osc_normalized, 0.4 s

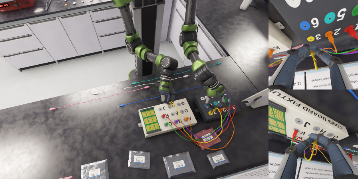R 634 -82 102, 52 12 -85, -49 85 -17, 0, tips 0 -6 145, 12 -1 143, -12 14 147. L 739 154 103, 53 -2 -85, 32 93 18, 0, tips 0 8 145, 12 2 142, -12 -12 146. Base. Camera 973 -334 920, -51 7 -86, 24 97 -6

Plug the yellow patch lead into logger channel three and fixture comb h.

[0.001, 0.003, -0.071, -0.036, 0.010, -0.001, 1.00, 0.000, 0.000, 0.000, 0.000, 0.000, 0.000, 0.000, 0.000, 0.000, 0.005, 0.000, -0.077, 0.039, 0.011, 0.000, 1.00, 0.000, 0.000, 0.000, 0.000, 0.000, 0.000, 0.000, 0.000, 0.000, 0.000, 0.000, 0.000]
